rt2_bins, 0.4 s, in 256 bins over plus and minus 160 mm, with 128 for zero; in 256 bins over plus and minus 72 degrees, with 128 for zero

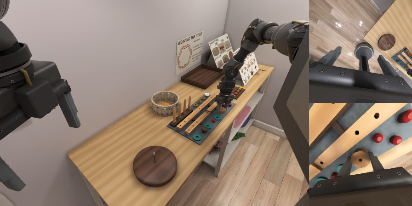R 213 -634 828, 0 0 -100, -78 -62 0, 51. L 587 236 1352, 0 0 -100, 0 -100 0, 110. Camera 367 357 1552, 25 -78 -58, -96 -28 -5

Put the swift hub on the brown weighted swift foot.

0 130 133 145 128 128 129 161 128 128 128 128 128 128 0
